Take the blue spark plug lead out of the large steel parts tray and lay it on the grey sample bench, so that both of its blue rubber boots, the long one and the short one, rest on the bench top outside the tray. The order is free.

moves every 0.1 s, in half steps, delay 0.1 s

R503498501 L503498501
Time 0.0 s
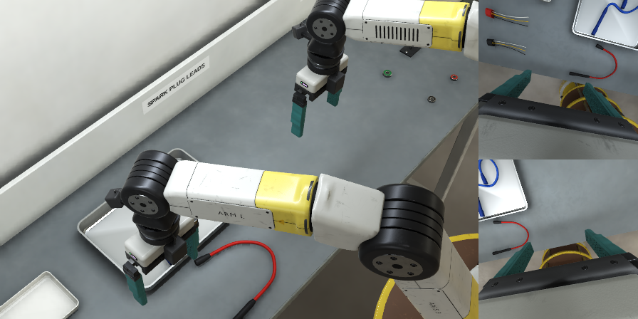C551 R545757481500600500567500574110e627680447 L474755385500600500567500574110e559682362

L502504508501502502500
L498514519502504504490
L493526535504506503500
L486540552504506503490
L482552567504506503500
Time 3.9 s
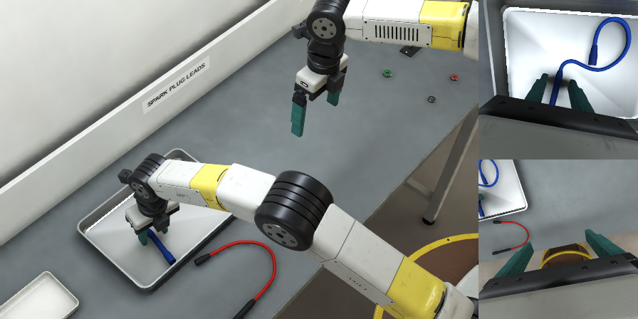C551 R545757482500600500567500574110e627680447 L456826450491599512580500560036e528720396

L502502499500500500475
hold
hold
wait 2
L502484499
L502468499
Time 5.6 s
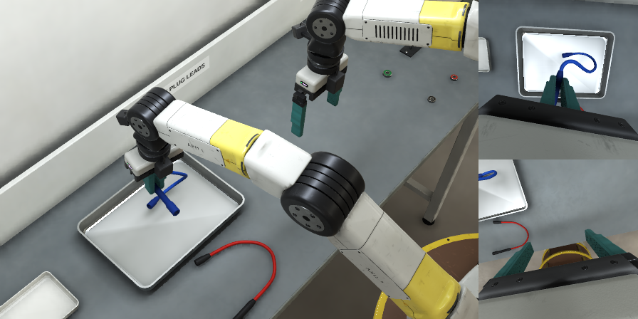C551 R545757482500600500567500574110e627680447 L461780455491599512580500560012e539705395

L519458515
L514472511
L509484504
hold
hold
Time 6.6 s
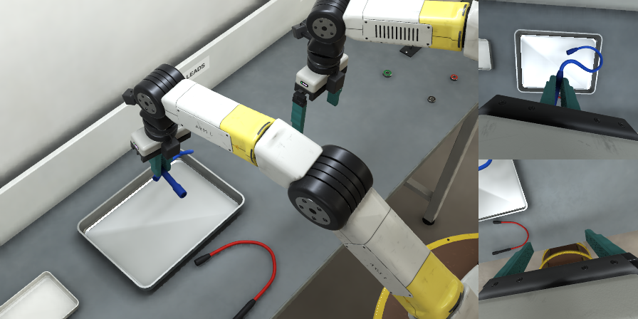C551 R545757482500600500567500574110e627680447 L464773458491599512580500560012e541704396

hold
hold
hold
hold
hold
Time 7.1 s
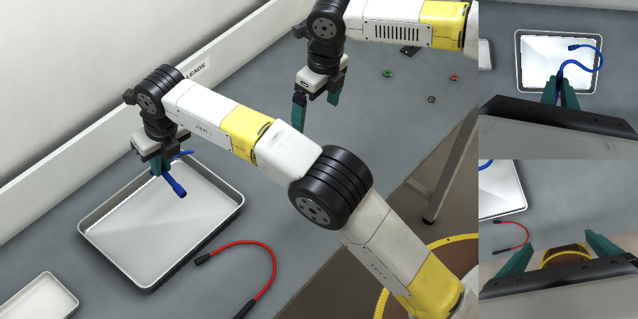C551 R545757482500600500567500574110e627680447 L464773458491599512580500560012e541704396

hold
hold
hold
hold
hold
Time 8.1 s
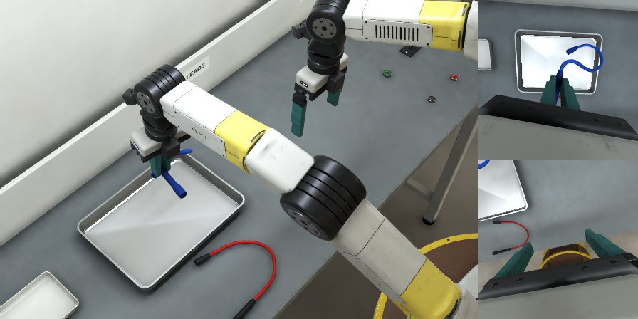C551 R545757482500600500567500574110e627680447 L464773458491599512580500560012e538705392

Le470522477
Le474522480
Le477522485
L505498502e473528482
L509500509e484520495
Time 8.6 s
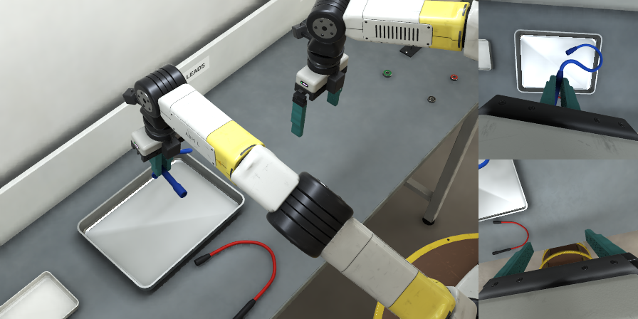C551 R545757482500600500567500574110e627680447 L464773458491599512580500560012e533708387

L521498523
L533498539
L544498552
L554498567
L562498578
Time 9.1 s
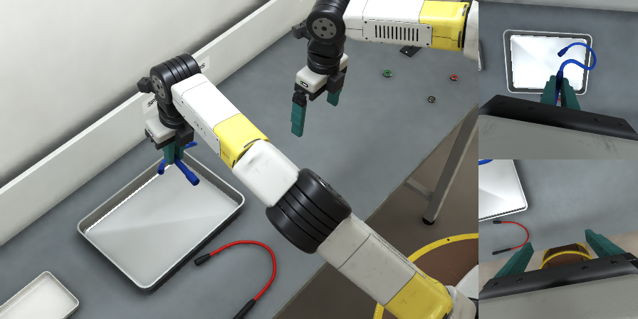C551 R545757482500600500567500574110e627680447 L472773468491599512580500561012e533710390

L567498583
L567498583501500502500
L566504581e518520558
L567512580e516526559
L567526574
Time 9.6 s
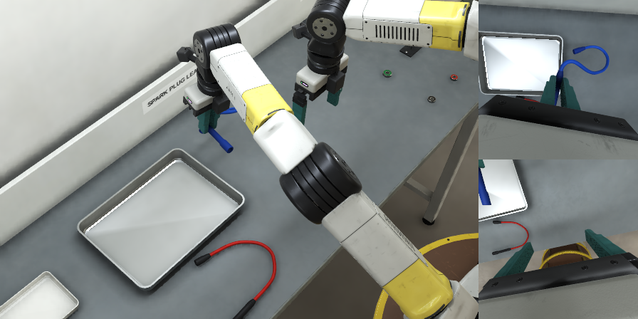C551 R545757482500600500567500574110e627680447 L491775493490599512580500561012e540713407

L564542569
L556562552
L547580535
L535592516
L525598501
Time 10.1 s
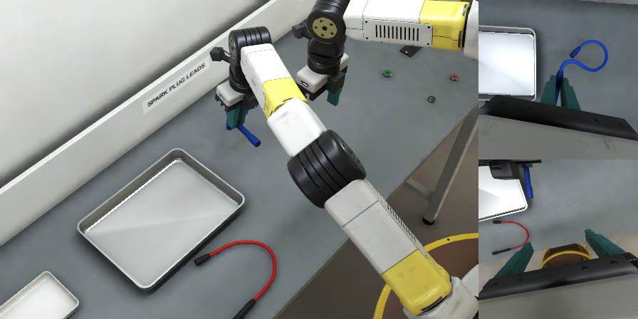C551 R545757482500600500567500574110e627680447 L504791506490599512580501560012e542716415

L517598489e478524496
L512594483
L509584482
L508572485
L505560488
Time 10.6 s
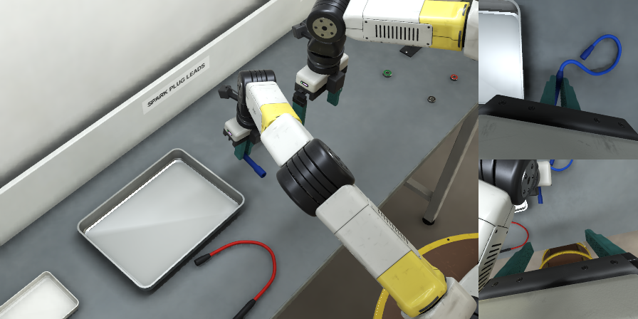C551 R545757482500600500567500574110e627680447 L508819503490599512580500560012e538722414

L506548490
L504534491
L504522494
L503512496
hold
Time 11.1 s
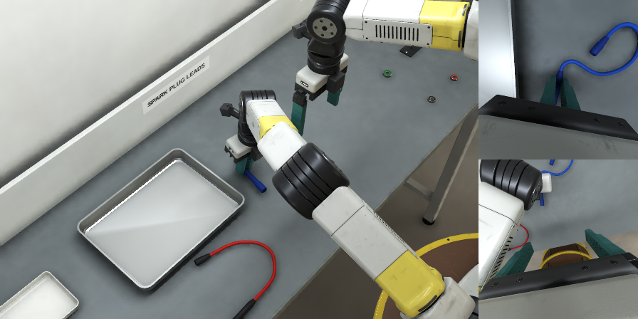C551 R545757482500600500567500574110e627680447 L509828501490599512580500560012e536724415

hold
L501498497500500500532
hold
hold
hold
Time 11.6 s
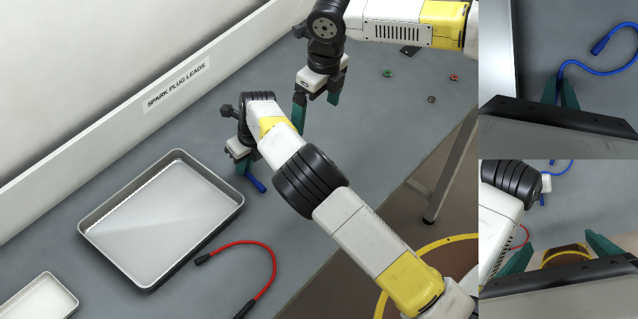C551 R545757482500600500567500574110e627680447 L508828501490599512580500560018e536724415

hold
hold
L502490499
L502470499
L502444499
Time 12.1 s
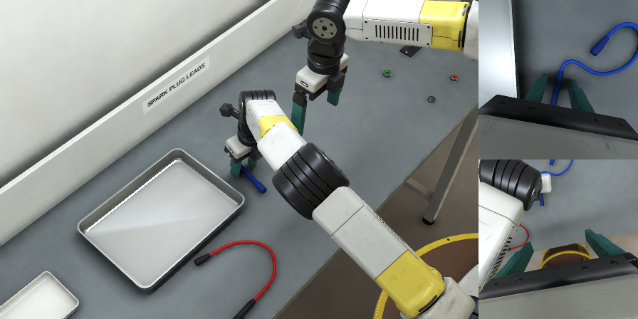C551 R545757482500600500567500574110e627680447 L508827501490599512580500561044e536724414

L502418499e507476487
L504402500e509474487
L502398499
L501410497
L502434499
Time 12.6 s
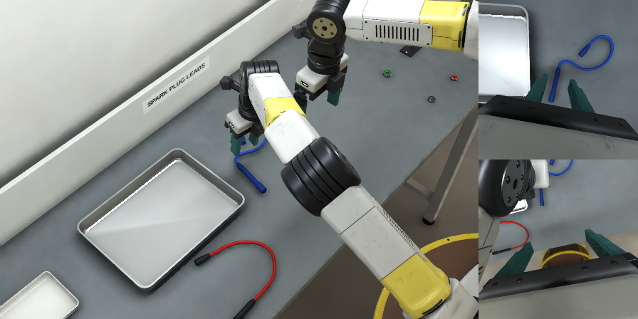C551 R545757482500600500567500574110e627680447 L508801501490599513580500560044e540714410

L502460499
L502482499
hold
hold
hold
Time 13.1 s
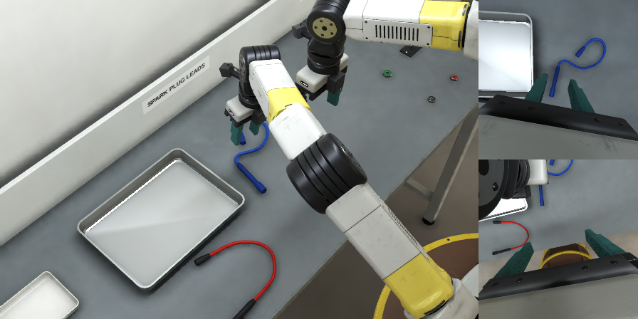C551 R545757482500600500567500574110e627680447 L509796501490599512580500560044e541712410

hold
hold
L501500497
hold
hold
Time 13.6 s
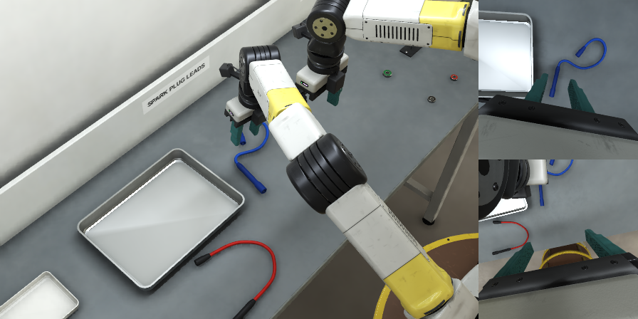C551 R545757482500600500567500574110e627680447 L508796501490599512580500560044e541712410

hold
hold
hold
hold
hold
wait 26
done
